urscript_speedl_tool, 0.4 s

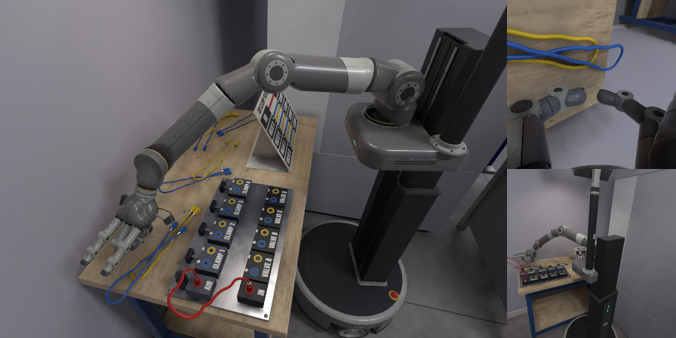R -379 683 440, -36 80 -48, -20 -56 -80, 14, tips 0 -19 158, 30 125 157, 0 18 160, -30 125 157. Base. Camera 747, -1 65 76, 100 2 0

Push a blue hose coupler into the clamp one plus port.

speedl(in_tool([-0.004, 0.013, -0.071, 0.00, 0.00, 0.00]), a=5)
rq_move(232)
set_thumb([0.000, 0.000, 0.000])
set_index([0.000, 0.000, 0.000])
set_middle([0.000, 0.000, 0.000])
set_ring([0.000, 0.000, 0.000])
set_base([0.000, 0.000, 0.000])
